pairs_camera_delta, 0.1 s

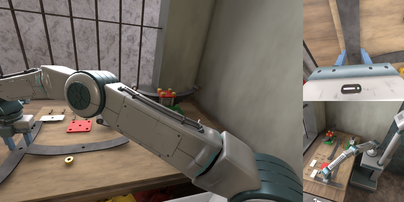R -486 167 537, -11 89 44, 96 -1 27, 45. Base. Camera 462, 11 -89 -44

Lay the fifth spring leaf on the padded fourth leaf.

position x=+2 y=-10 z=-5 rotation rx=+0.0 ry=+0.0 rz=+0.1 grip=-12 | base forward=+0 left=+0 turn_left=+0.0
